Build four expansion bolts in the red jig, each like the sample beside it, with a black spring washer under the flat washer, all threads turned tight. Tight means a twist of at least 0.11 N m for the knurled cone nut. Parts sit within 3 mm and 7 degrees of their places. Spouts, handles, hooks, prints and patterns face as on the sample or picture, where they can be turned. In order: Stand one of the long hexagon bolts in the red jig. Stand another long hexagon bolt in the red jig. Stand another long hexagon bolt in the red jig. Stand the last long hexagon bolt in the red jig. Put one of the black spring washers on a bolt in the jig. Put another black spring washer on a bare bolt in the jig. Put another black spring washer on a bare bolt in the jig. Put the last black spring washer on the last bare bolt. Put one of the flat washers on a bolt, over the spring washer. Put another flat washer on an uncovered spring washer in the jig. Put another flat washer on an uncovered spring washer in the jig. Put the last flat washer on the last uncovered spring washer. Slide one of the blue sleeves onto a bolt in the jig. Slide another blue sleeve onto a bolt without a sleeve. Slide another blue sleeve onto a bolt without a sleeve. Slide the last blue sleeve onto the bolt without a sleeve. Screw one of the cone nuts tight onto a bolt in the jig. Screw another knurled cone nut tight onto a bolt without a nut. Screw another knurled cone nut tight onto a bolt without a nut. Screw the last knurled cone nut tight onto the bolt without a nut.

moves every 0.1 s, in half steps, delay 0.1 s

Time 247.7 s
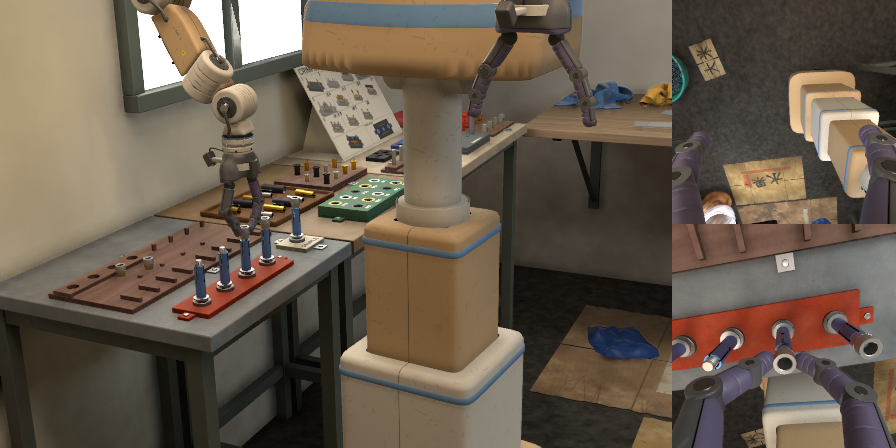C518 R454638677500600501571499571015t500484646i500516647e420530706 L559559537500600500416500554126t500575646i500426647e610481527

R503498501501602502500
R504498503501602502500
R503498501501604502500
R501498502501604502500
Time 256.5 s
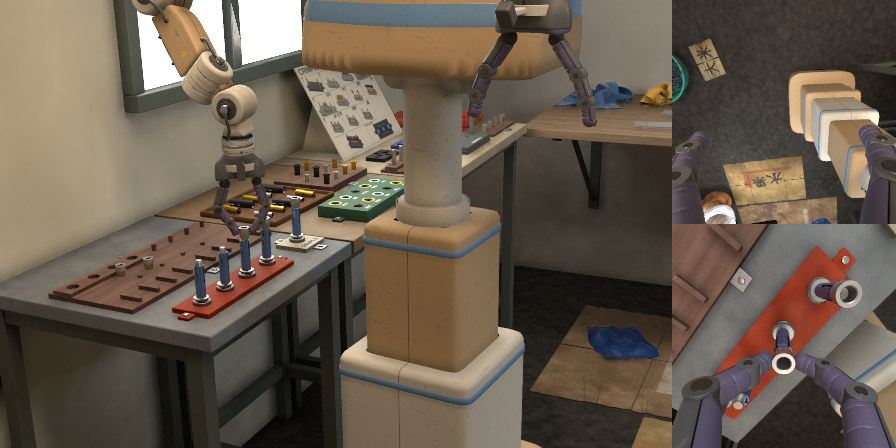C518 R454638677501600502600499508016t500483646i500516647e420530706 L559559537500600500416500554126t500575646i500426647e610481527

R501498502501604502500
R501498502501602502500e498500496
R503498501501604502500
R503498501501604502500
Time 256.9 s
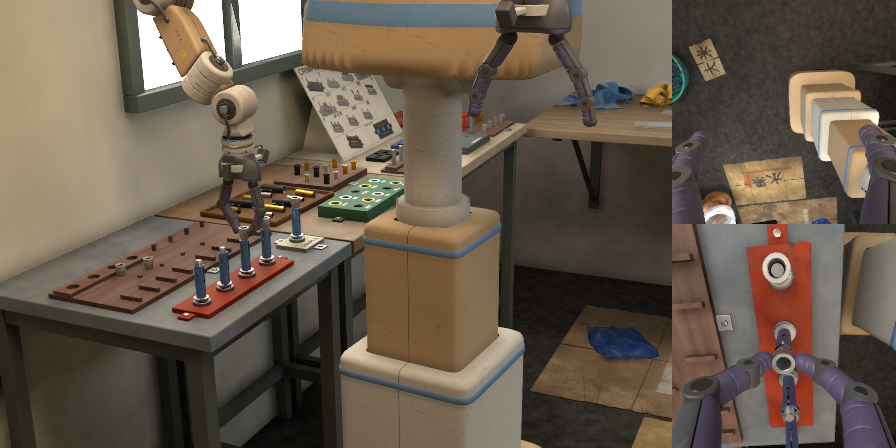C518 R454638677500600502577501436016t500483646i500516647e420530707 L559559537500600500416500554126t500575646i500426647e610481527

R503498501499606503500
R501498502499604503500
R502496504500604500500
R501498502500604500500
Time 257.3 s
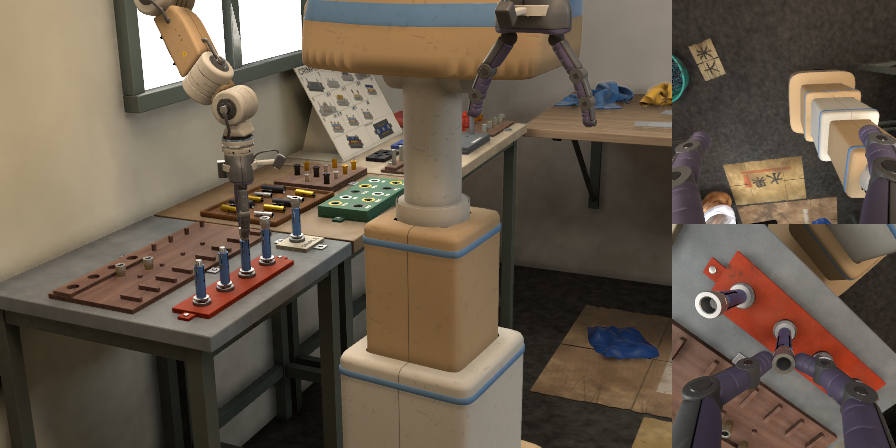C518 R454638677500600502509502400016t500483646i500516647e421530708 L559559537500600500416500554126t500575646i500426647e610481527

R503498501501604502500
R503498501501604502500
R503498501501604502500
R504498503501604502500
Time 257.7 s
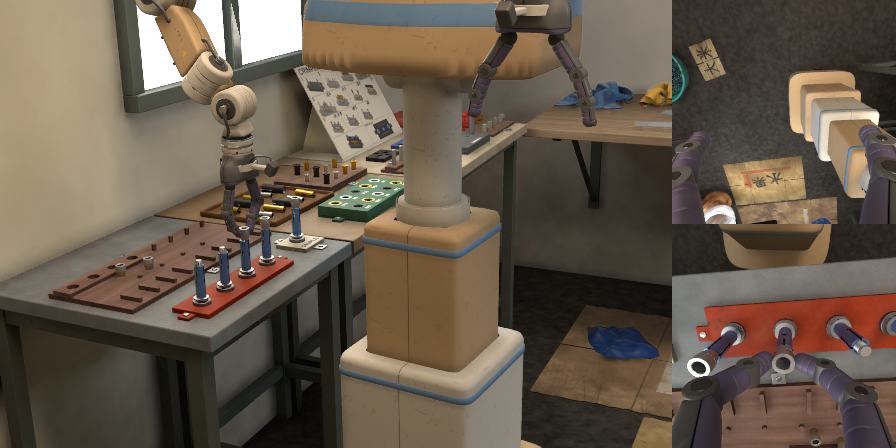C518 R453638677501600502436502423016t500483646i500516647e421531708 L559559537500600500416500554126t500575646i500426647e610481527

R503498501499602503500
R501496502499602503500e499500498
R501496502501596502500
R503498501500560500500
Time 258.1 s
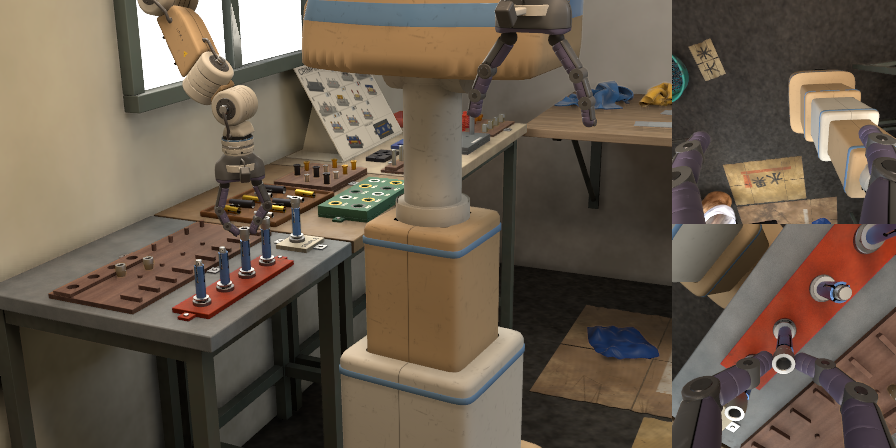C518 R454638677500600501400501490016t500483646i500516647e422531709 L559559537500600500416500554126t500575646i500426647e610481527

R503498501500520500500
hold
hold
Rt500504499i500494498
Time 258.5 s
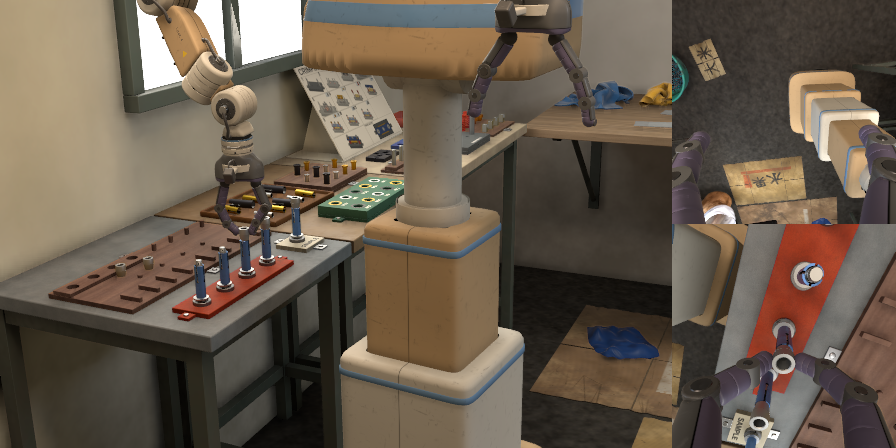C518 R454638677501600502402500518016t500483646i500516647e422531709 L559559537500600500416500554126t500575646i500426647e610481527

Rt500501499i500498499
Rt500499500i500501500
Rt500497500i500503500
Rt500496500i500504500
hold
Rt500499500i500503500
hold
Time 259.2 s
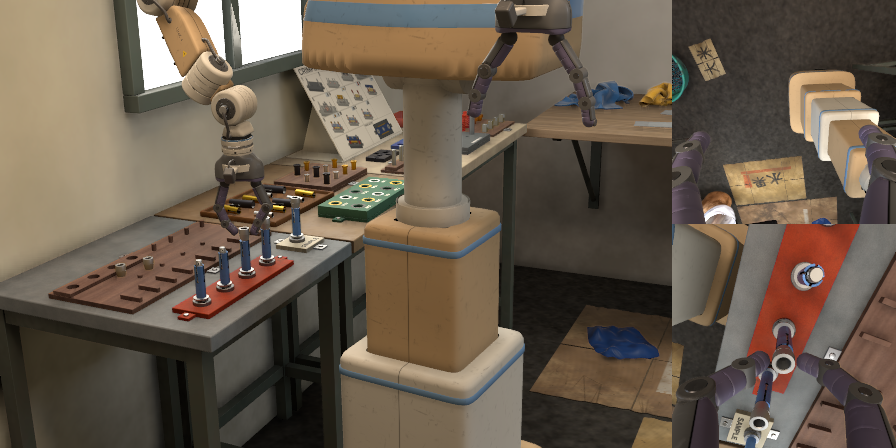C518 R454638677501600502402500517024t500479646i500519647e422531709 L559559537500600500416500554126t500575646i500426647e610481527

R503498501500492500500
R503498501500456500500
R503498501499416498500
R501498502499396498500
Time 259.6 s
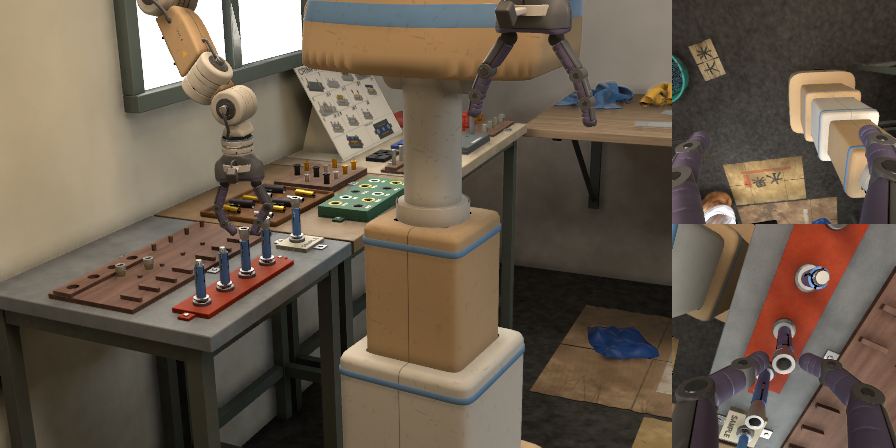C518 R454638677501600502400501504025t500479646i500521647e422531709 L559559537500600500416500554126t500575646i500426647e610481527

R502498504499392498500t500499500
R503498501499394498500
R503498501499392498500
R503498501499394498500
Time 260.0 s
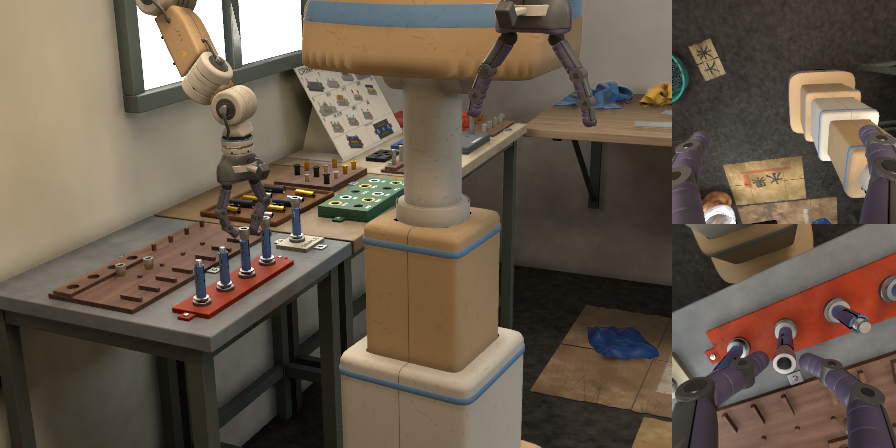C518 R454638677501600502428502431026t500478646i500521647e421531708 L559559537500600500416500554126t500575646i500426647e610481527

R501496502499392498500
R501496502499392498500
R503498501499394498500
R503498501499394498500
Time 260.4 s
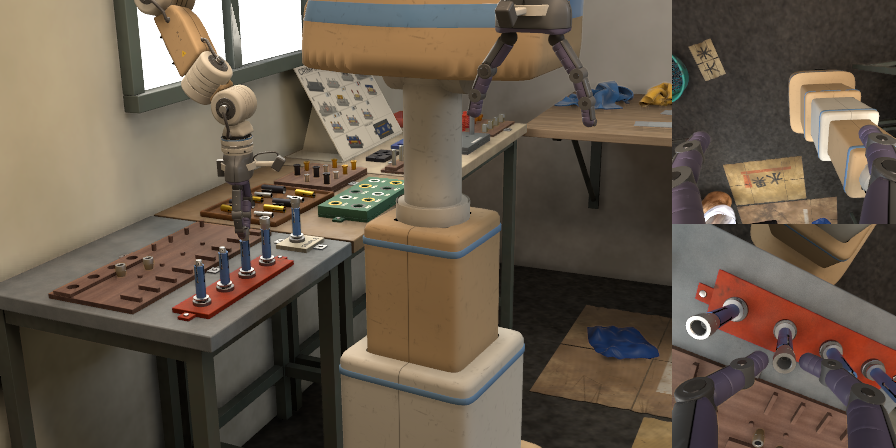C518 R454638677501600502500502400026t500478646i500521647e421530708 L559559537500600500416500554126t500575646i500426647e610481527

R501498502499392498500
R502498504500392500500
R501498502498392501500
R503498501499394498500e493498490
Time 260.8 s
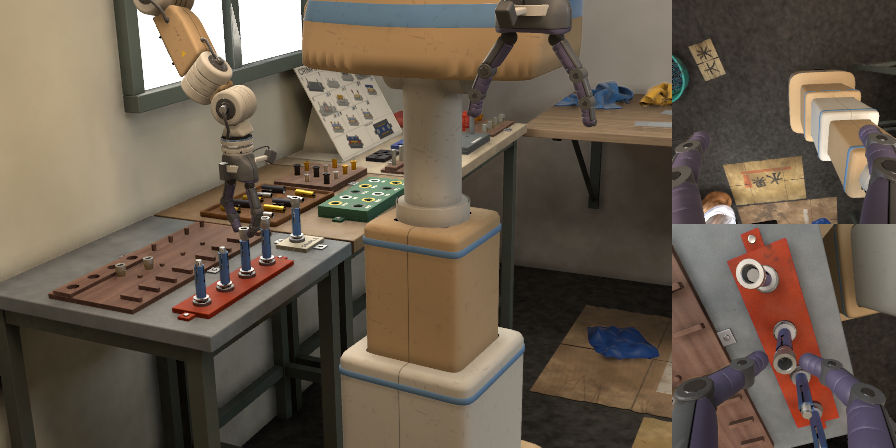C518 R454638677501600502573501432026t500478646i500521647e420530707 L559559537500600500416500554126t500575646i500426647e610481527

R503498501499396498500
R501498502499392498500
R502498504499394498500
R503498501500394500500
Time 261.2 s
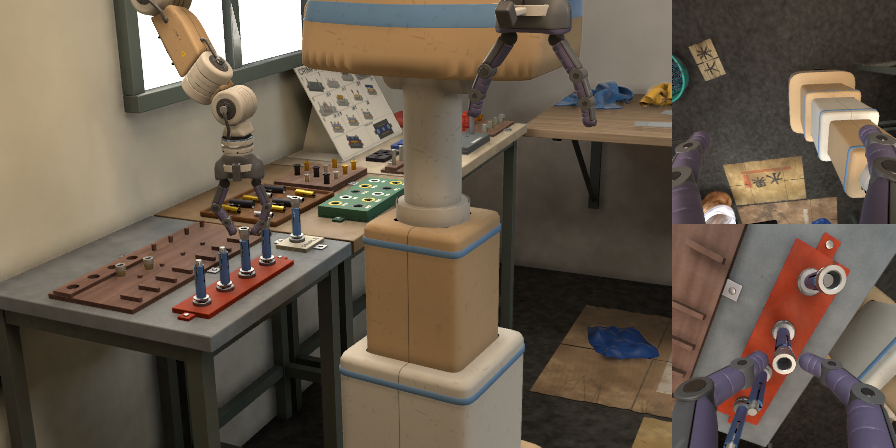C518 R454638677501600501600499506026t500478646i500521647e419530706 L559559537500600500416500554126t500575646i500426647e610481527

R503498501500392500500
R503498501499392498500
R501498502499392498500
R501498502499394498500
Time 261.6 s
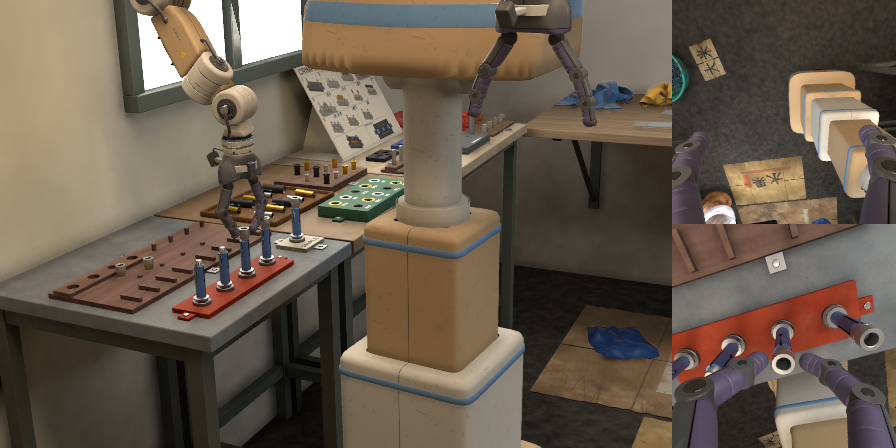C518 R454638677501600501565498576026t500478646i500521647e419530705 L559559537500600500416500554126t500575646i500426647e610481527

R503498501499394498500
R503496501499394498500
R503496501499398498500
R501498502500438500500
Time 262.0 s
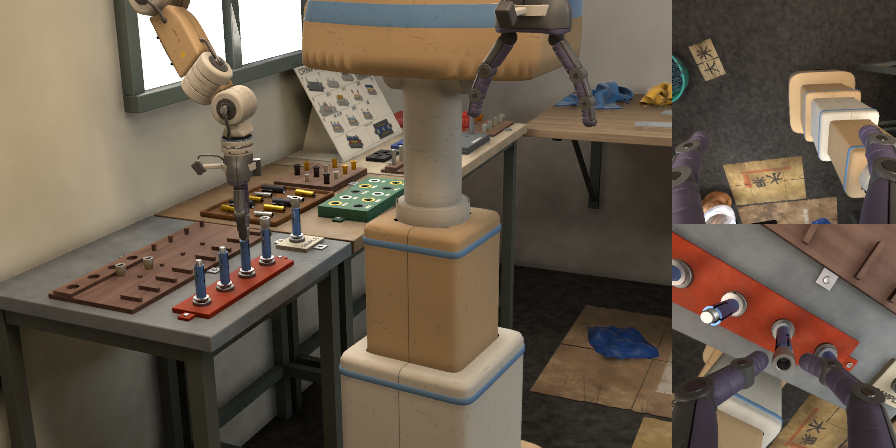C518 R454638677501600502490499599026t500478646i500521647e419530705 L559559537500600500416500554126t500575646i500426647e610481527

hold
hold
R504498503500500500500
hold
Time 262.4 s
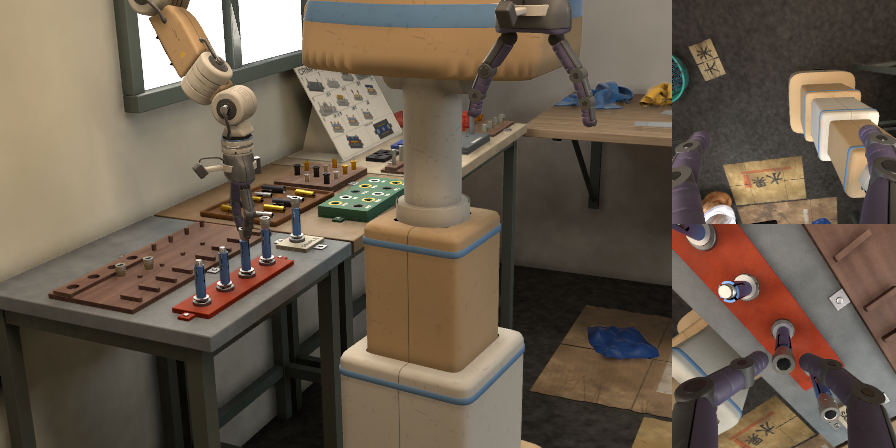C518 R454638677501600502463498593026t500478646i500521647e419530705 L559559537500600500416500554126t500575646i500426647e610481527

hold
Rt500505500i500495500
hold
Rt500505500i500495500
Rt500505500i500495500
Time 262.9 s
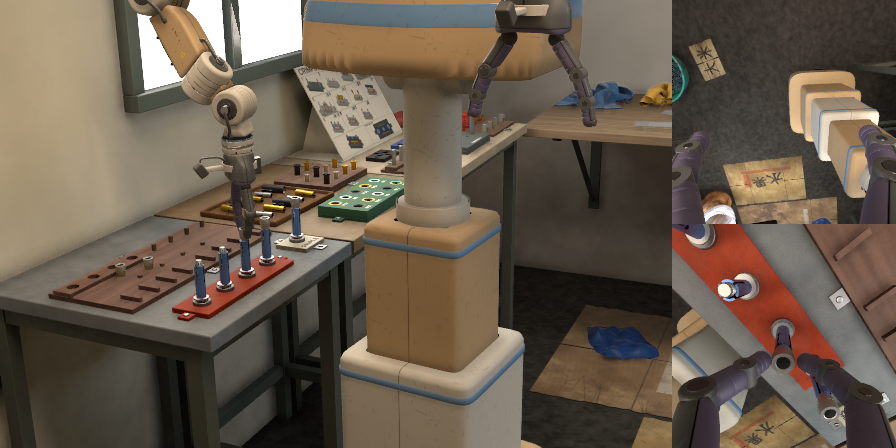C518 R454638677501600502463498593020t500481646i500518647e419530705 L559559537500600500416500554126t500575646i500426647e610481527

Rt500501500i500498500
Rt500504498i500493497
R501498502498506501500t500505497i500491496
R501498502498544501500
R501498502501584502500t500507498i500492497
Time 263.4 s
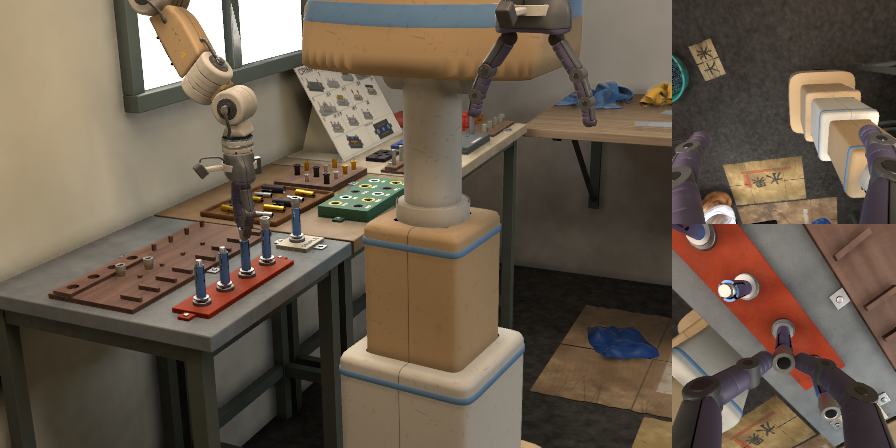C518 R454638677501600502465499593016t500483646i500516646e419530705 L559559537500600500416500554126t500575646i500426647e610481527

R503498501501600502500
R503498501501602502500
R503496501501604502500
R501498502501602502500
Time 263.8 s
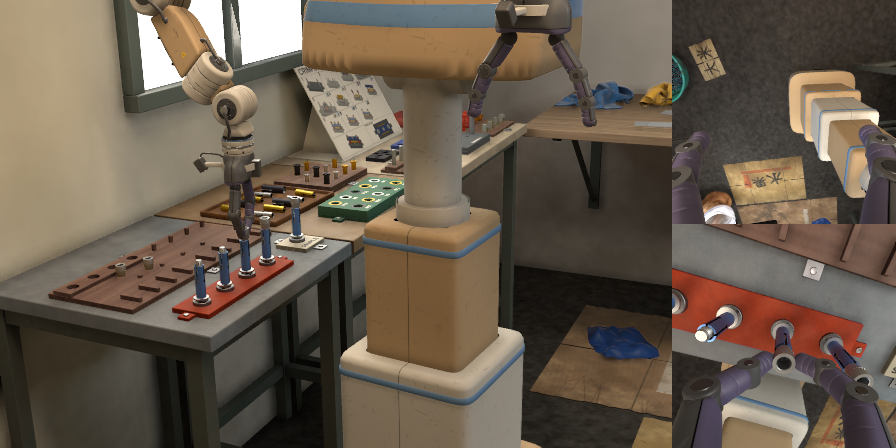C518 R454638677501600502533498594015t500484646i500516646e419530706 L559559537500600500416500554126t500575646i500426647e610481527

R501498502501602502500
R503498501501604502500e498500496
R503498501499604503500
R503498501499602503500
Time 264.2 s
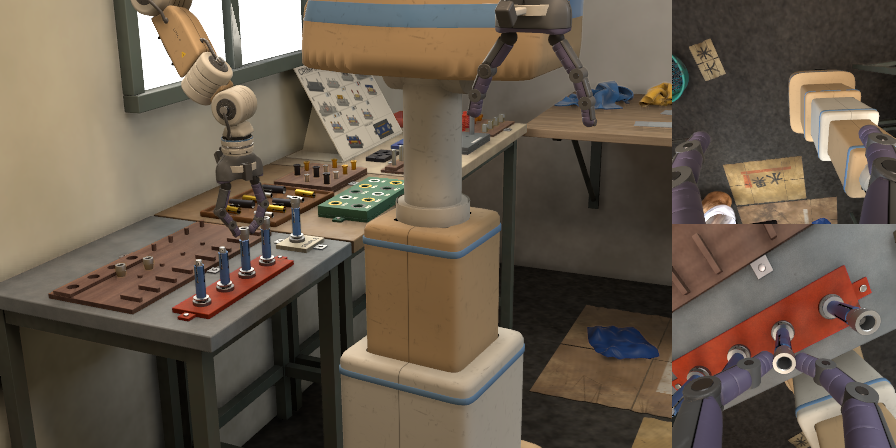C518 R454638677501600502590499543015t500484646i500516646e419530706 L559559537500600500416500554126t500575646i500426647e610481527

R501498502501604502500
R501498502501604502500
R503498501501604502500
R503498501500604500500
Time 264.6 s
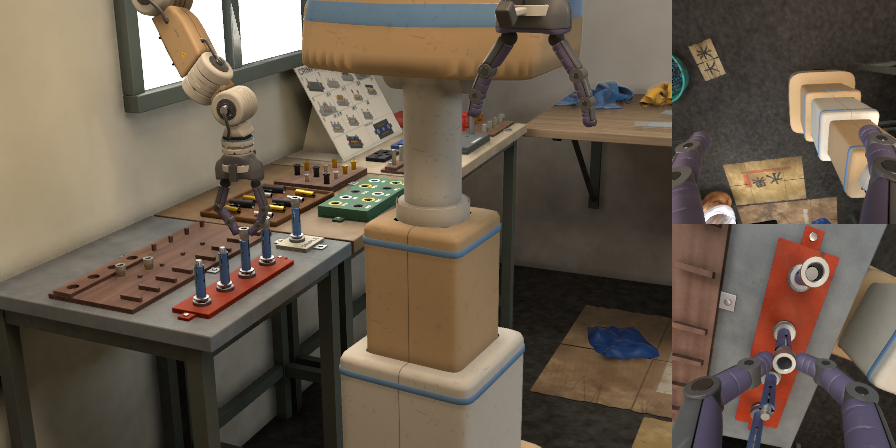C518 R453639677500600502594500467015t500484646i500516646e420530707 L559559537500600500416500554126t500575646i500426647e610481527

R503498501499606503500
R502498504501598502500
R501496502500560500500
R501496502500520500500
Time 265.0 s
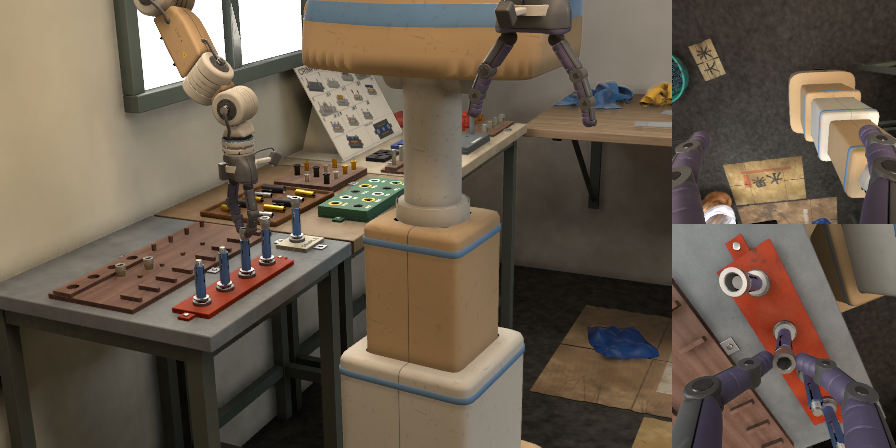C518 R454639677501600502545501411015t500484646i500516646e421531707 L559559537500600500416500554126t500575646i500426647e610481527

R503498501
hold
Rt500508497i500488496
Rt500515493i500478490
R503498501500504500500t500523489i500467483
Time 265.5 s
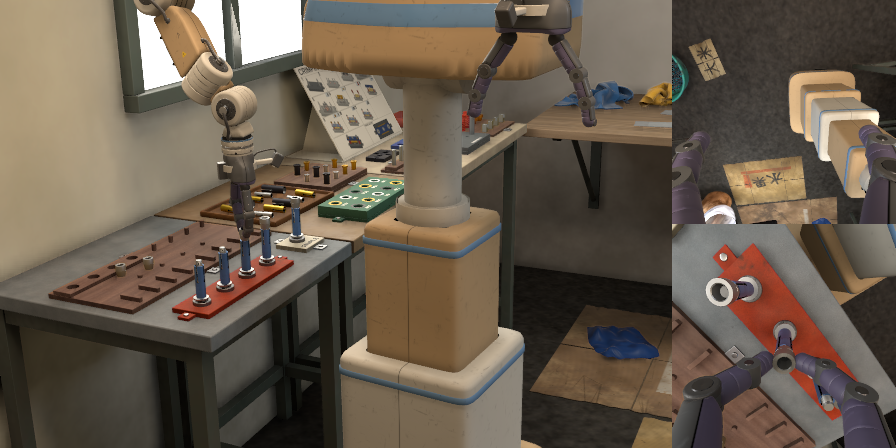C518 R454639677501600502537501407015t500484646i500516646e421531708 L559559537500600500416500554126t500575646i500426647e610481527

R503498501500530500500t500523488i500467482
R501496502501560502500
R501496502501574502500
R503496501499574503500
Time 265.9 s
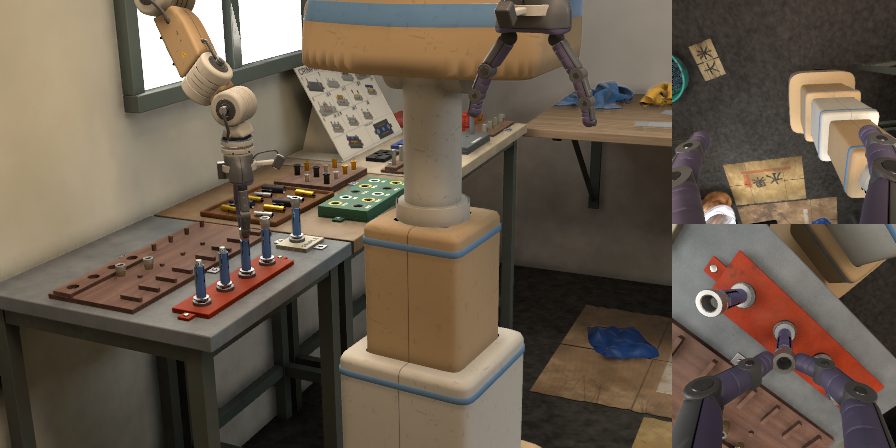C518 R454639677501600502515502401013t500485645i500515646e421531708 L559559537500600500416500554126t500575646i500426647e610481527

R504496503501576502500
R504496503501574502500
R501496502501576502500e496498497
R501496502500574500500
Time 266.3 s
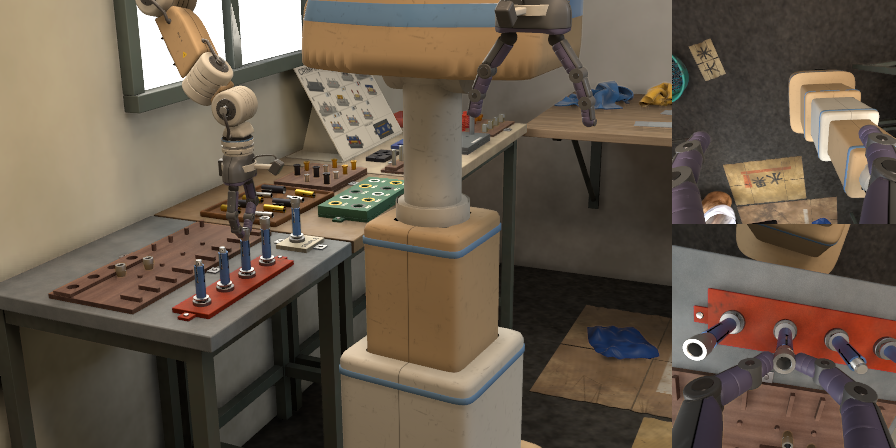C518 R454639677500600502459502409013t500485645i500515646e421531708 L559559537500600500416500554126t500575646i500426647e610481527

R503496501500574500500
R503496501501570502500
R503496501501542502500
R503496501500516500500
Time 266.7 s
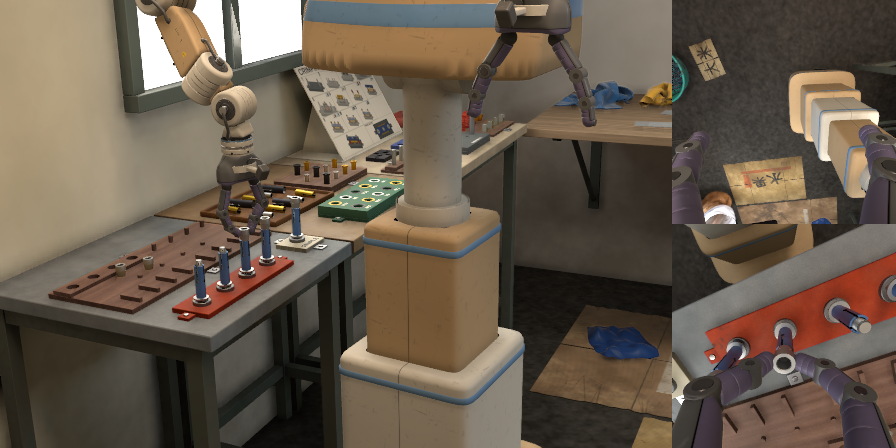C518 R454639677501600502418502443013t500485645i500515646e421531708 L559559537500600500416500554126t500575646i500426647e610481527

hold
hold
R503496501500512500500
R503496501501524502500
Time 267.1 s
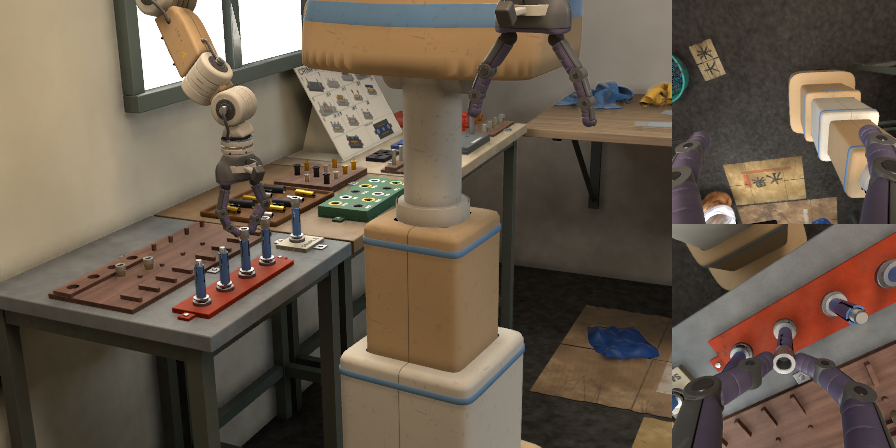C518 R454639677501600502414502449013t500485645i500515646e421531708 L559559537500600500416500554126t500575646i500426647e610481527

R503496501501526502500
R503496501498524501500
R501496502498516501500
R501496502500508500500
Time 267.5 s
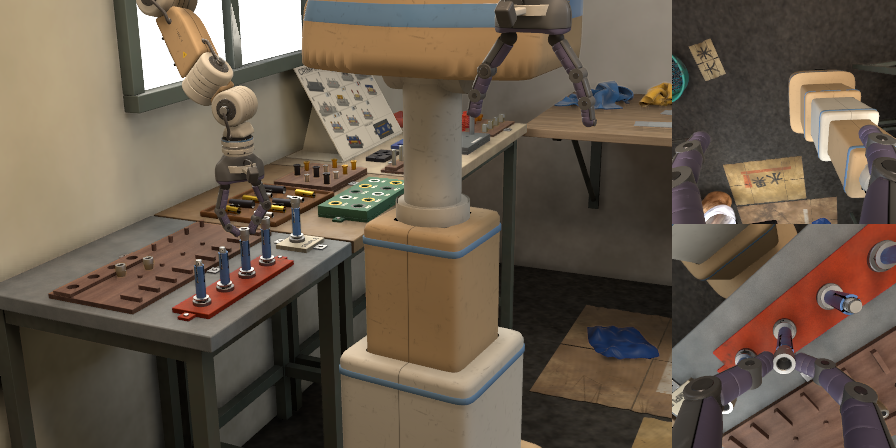C518 R454639677500600501406501465013t500485645i500515646e422531709 L559559537500600500416500554126t500575646i500426647e610481527

hold
hold
R503498501500488500500
R503498501500474500500
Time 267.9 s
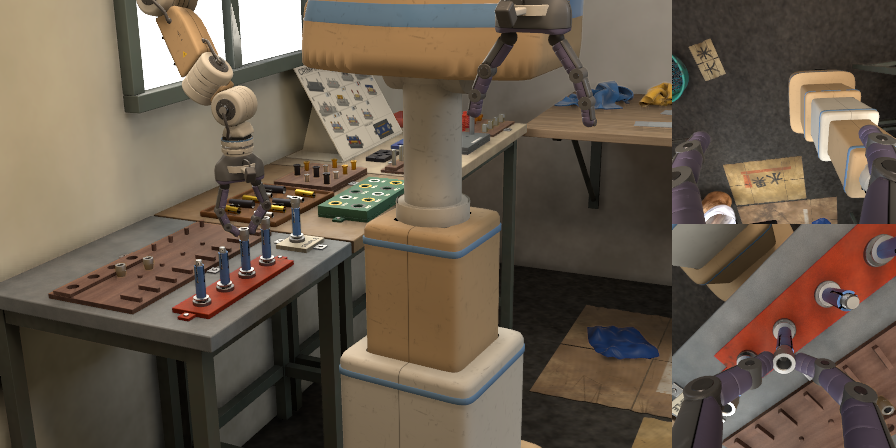C518 R454639677501600501405501468013t500485645i500515646e422531709 L559559537500600500416500554126t500575646i500426647e610481527

R503498501500468500500
R503498501500470500500
R501498502500482500500
hold
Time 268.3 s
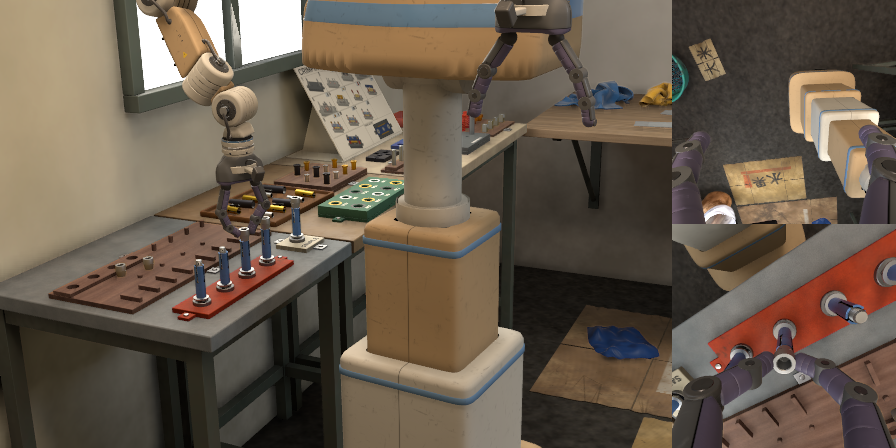C518 R454639677500600502414501448013t500485645i500515646e422531709 L559559537500600500416500554126t500575646i500426647e610481527

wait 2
Rt500512496i500482493
Rt500499500i500499500
Rt500498500i500502500
Rt500496500i500504500
Rt500495500i500507500
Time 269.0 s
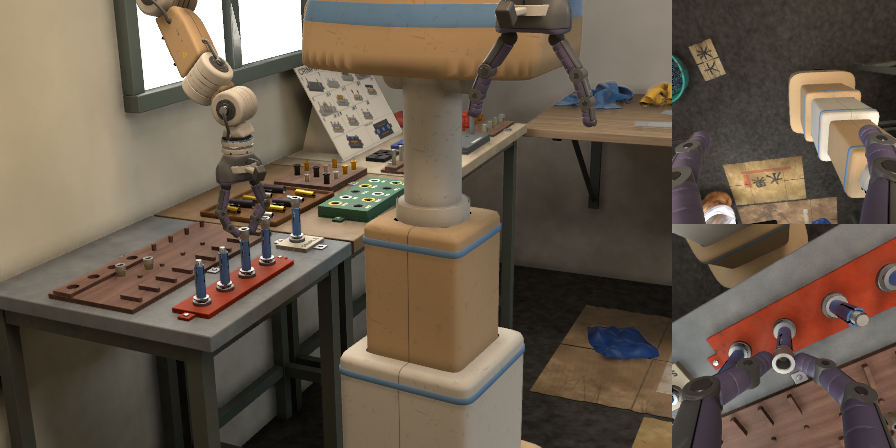C518 R453639677500600502416501446017t500483646i500516647e422531709 L559559537500600500416500554126t500575646i500426647e610481527

Rt500494500i500507500
Rt500496500i500504500
hold
R504490503500498500500
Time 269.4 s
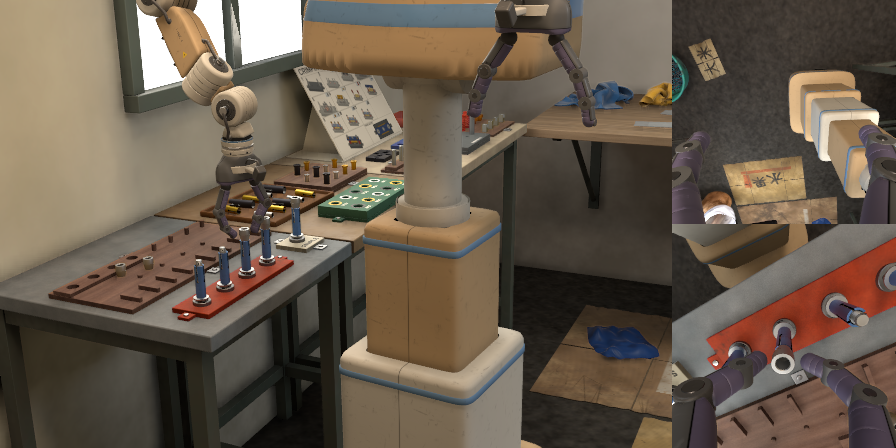C518 R453639677500600502416501446030t500477646i500523647e422531709 L559559537500600500416500554126t500575646i500426647e610481527

R501476502500494500500
R495470503500486500500
R486474508500474500500
R478482509500466500500
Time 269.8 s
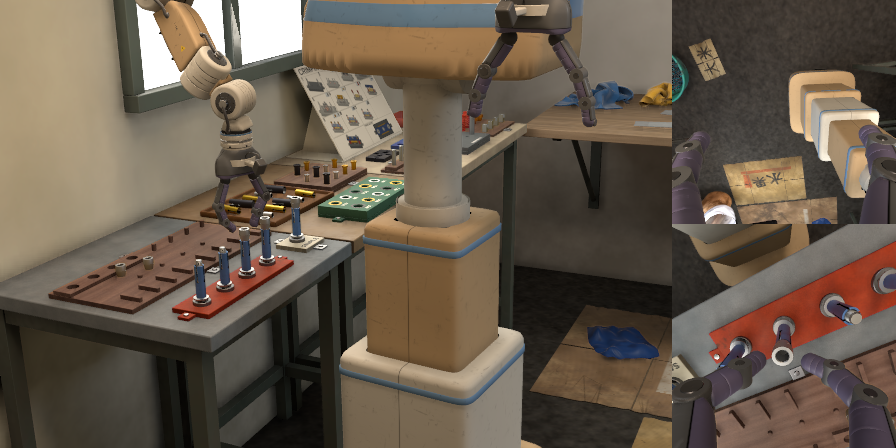C518 R453635677500600502419501442030t500476646i500523647e420528709 L559559537500600500416500554126t500575646i500426647e610481527

R476494510500462500500
R474504511500464500500
R473506510498464501500
R475506509498464501500
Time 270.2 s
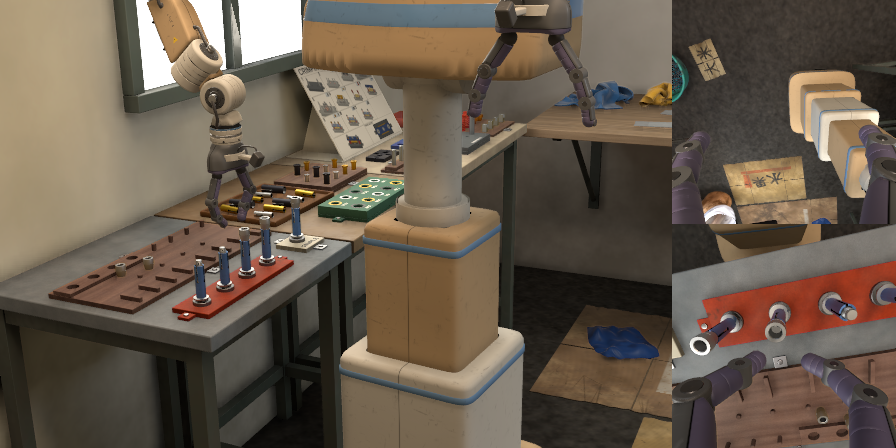C518 R447634679500600502437501422030t500476646i500523647e419523709 L559559537500600500416500554126t500575646i500426647e610481527

R476508510500462500500
R475508509500462500500
R475506509500464500500
R473506510500464500500
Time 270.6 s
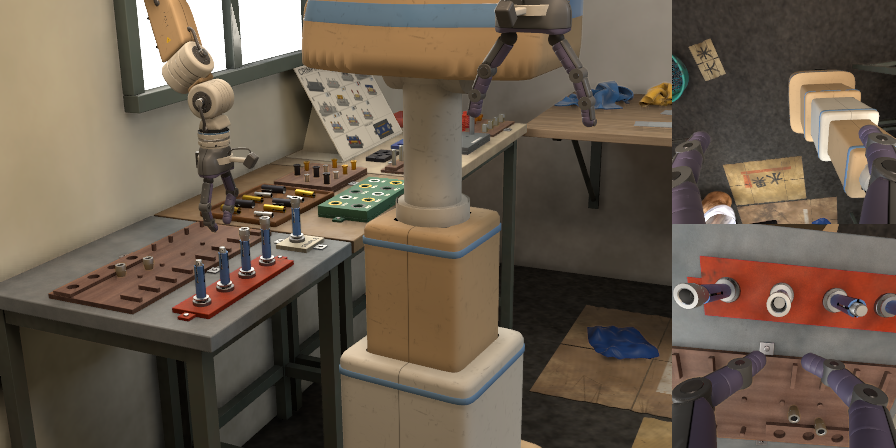C518 R441636680500600501462501408030t500476646i500523647e418521709 L559559537500600500416500554126t500575646i500426647e610481527

R473508510500464500500
R475508509500464500500
R475506509498462501500
R476506510498462501500
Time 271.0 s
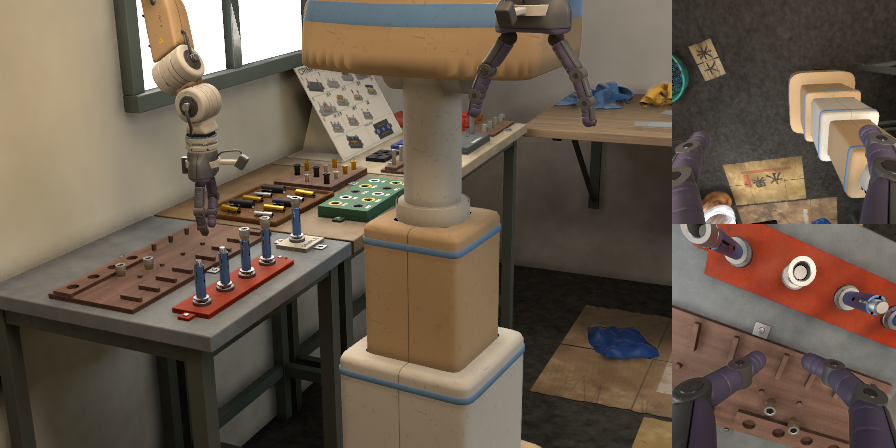C518 R435638682500600501488501401030t500476646i500523647e418521709 L559559537500600500416500554126t500575646i500426647e610481527

R476508510500464500500
R475508509500464500500
R475506509500462500500
R475506509501462502500
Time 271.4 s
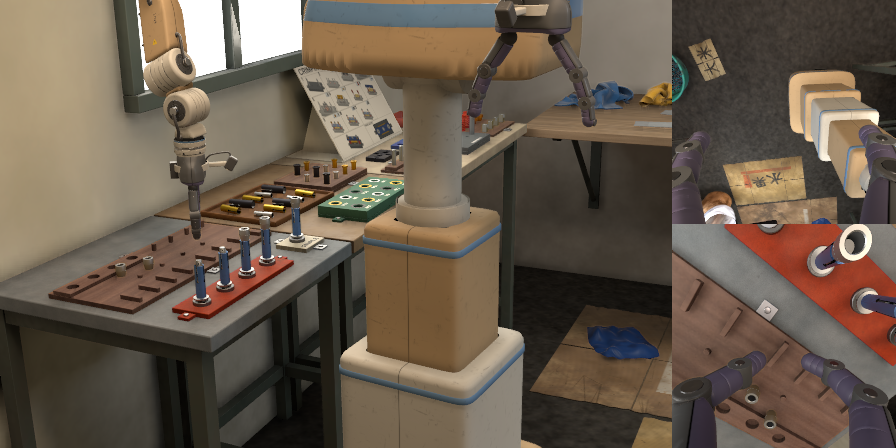C518 R429640684500600500517500401030t500476646i500523647e418520709 L559559537500600500416500554126t500575646i500426647e610481527

R475506509501464502500
R475508509500464500500
R475508509500462500500
R475506509500462500500
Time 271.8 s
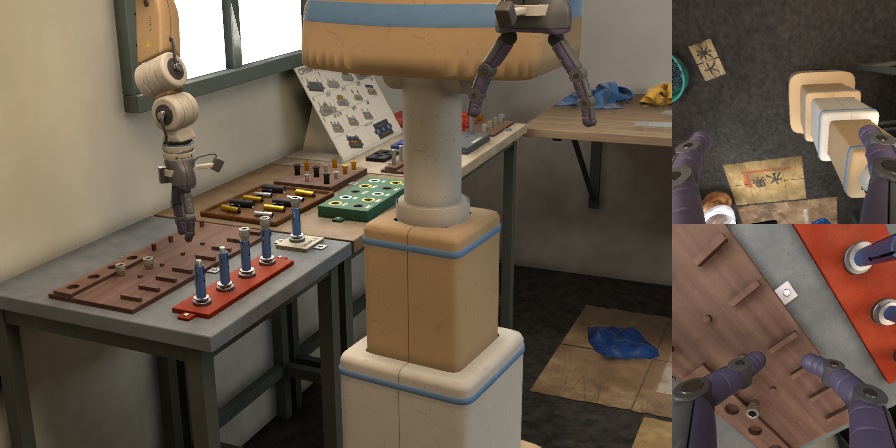C518 R423642686500600500544501410030t500476646i500523647e418521708 L559559537500600500416500554126t500575646i500426647e610481527

R475506509500464500500
R475506509498464501500
R475506509498464501500
R475506509500464500500
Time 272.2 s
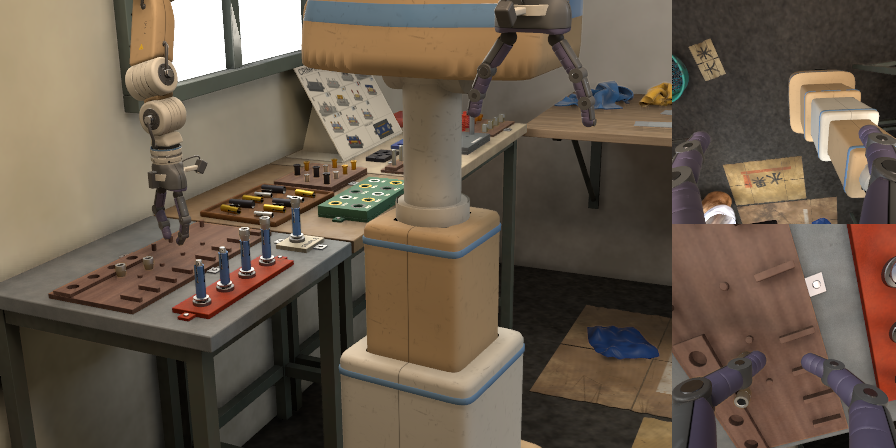C518 R417644688500600500567500426030t500476646i500523647e418522708 L559559537500600500416500554126t500575646i500426647e610481527

R477508508500464500500
R476508510500462500500
R476506510501462502500
R475506509501464502500
